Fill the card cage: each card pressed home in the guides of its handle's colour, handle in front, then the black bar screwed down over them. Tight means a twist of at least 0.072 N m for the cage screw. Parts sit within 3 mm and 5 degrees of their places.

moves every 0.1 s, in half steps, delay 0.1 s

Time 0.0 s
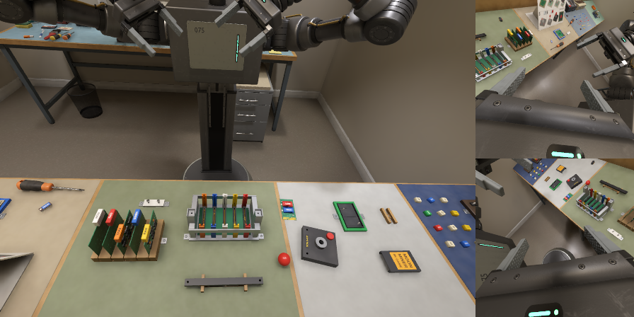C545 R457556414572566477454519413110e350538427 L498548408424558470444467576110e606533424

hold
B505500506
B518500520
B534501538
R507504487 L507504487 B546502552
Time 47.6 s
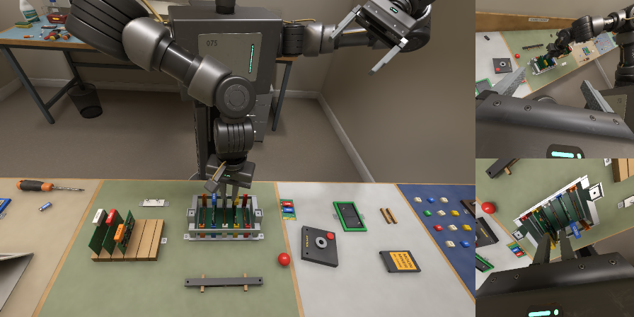C545 R502627338500600500404500529019e448529355 L568544382434558452428467560110e645545451

R435500480500578500500e439510491
R437500481500578500500
R437500481500578500500
R437500481500578500500
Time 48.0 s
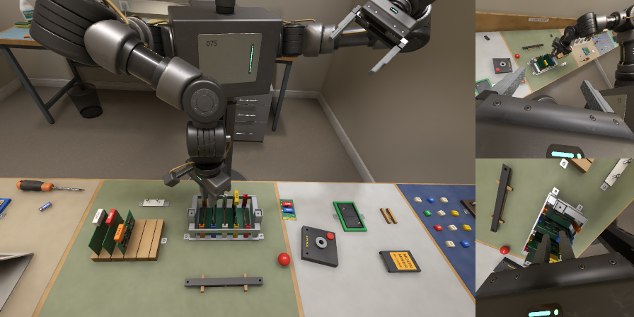C545 R489627334500600500434500575019e435531352 L568544381434558452428467560110e645545451

R435502480502578500500
R435500480500578500500e446508501
R437500481500576502500
R439498481500576502500
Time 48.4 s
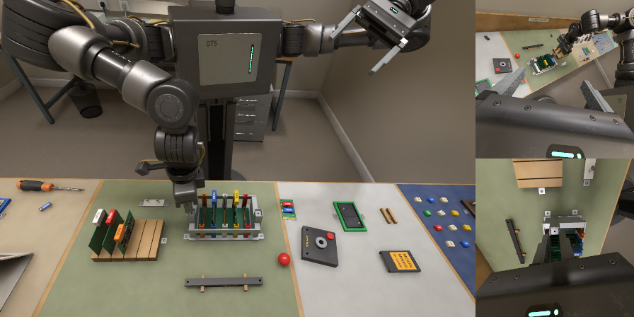C545 R476627330500600500483500599019e423534352 L568544381434558452428467560110e645545451

R439500481500578500500
R437500481500578500500
R435500480500578500500
R435500480500578500500e453508510
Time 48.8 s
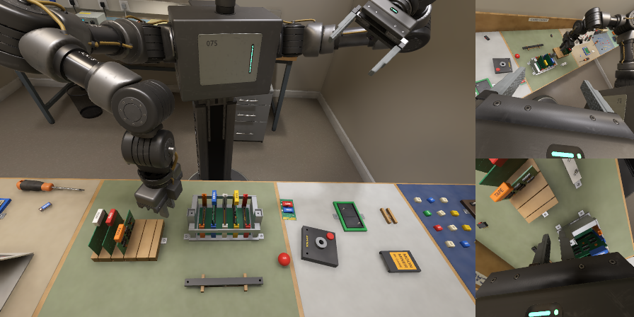C545 R463627326500600500537500593019e412537353 L568544381434558452428467560110e645545451

R437500481500576500500
R439500483500576500500
R437500481500578500500
R439500481500576500500
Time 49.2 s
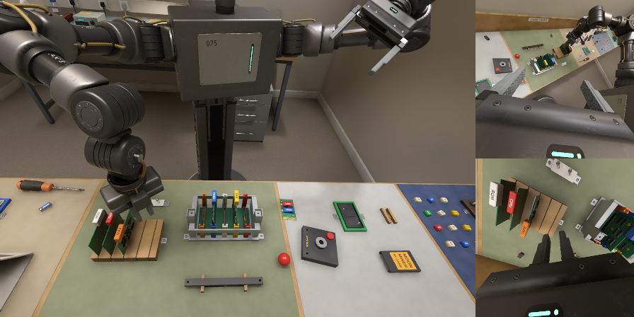C545 R450627322500600500580500560019e402539355 L568544381434558452428467560110e645545451

R445500483500568500500
R455502486500556500500e475504510
R467508491500540502500
R480512494500522502500
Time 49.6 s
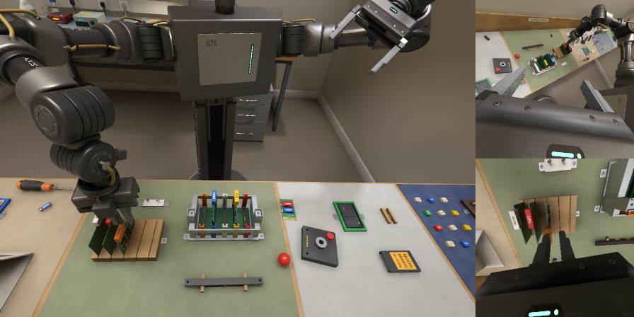C545 R439627318500600500599500515019e394542357 L568544381434558452427467560110e645545451

R490512499500510500500
R498506498500504500500
R500500500
hold
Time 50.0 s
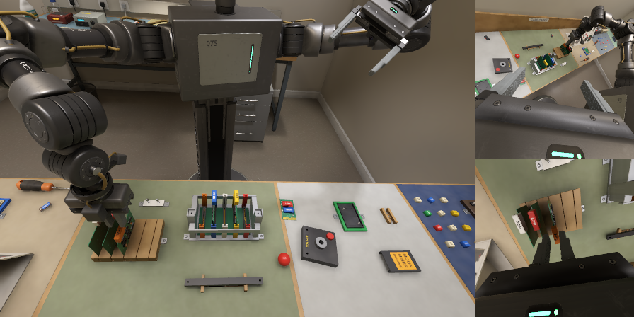C545 R436629317500600500600500504019e394543357 L568544381434558452427467560110e645545451

hold
hold
hold
R500510500
R500520500
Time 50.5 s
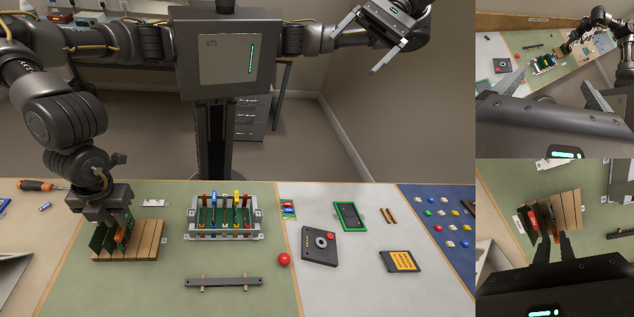C545 R436629318500600500600500504019e393543357 L568544381434558452427467560110e645545451

R500532502500498500500
R500536502
R500532502
R500524500
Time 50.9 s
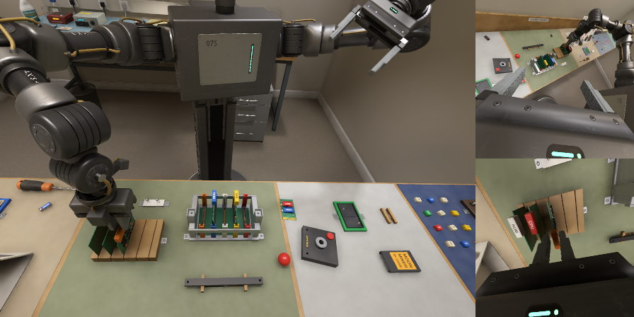C545 R436635318500600500600500505019e393546356 L568544381434558452427467560110e645545451

R502512500
hold
hold
R500500500500500500481
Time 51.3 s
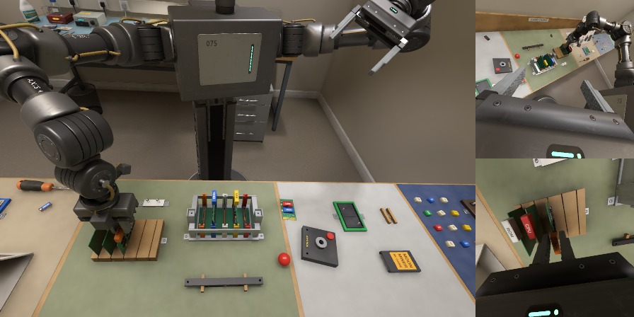C545 R437638318500600500600500505019e394548356 L568544381434558452427467560110e645545451

hold
hold
hold
hold
